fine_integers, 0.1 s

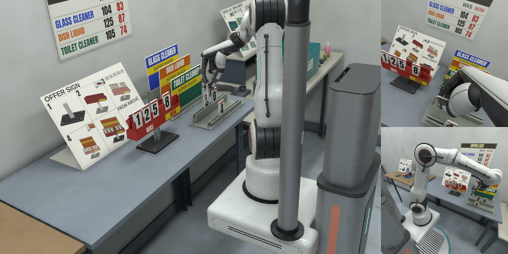R 470 -327 1026, 5 31 -95, 100 -2 5, 0, tips 21 56 177, 34 77 178, 9 78 178, -14 60 80, -31 59 72. Base. Camera -358 980 1626, 52 -72 -46, -83 -55 -7
46960,-32714,102602,-20876,-20638,-3820,0,2112,5607,17663,3372,7672,17811,875,7780,17753,-1422,5983,7981,-3104,5945,7207,0,0,0

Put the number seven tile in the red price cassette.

48880,-30430,106132,-20666,-20415,-4123,0,2320,7142,17170,3202,6983,17563,817,7145,17487,-1442,5991,7969,-3053,5942,7177,-10,0,-1
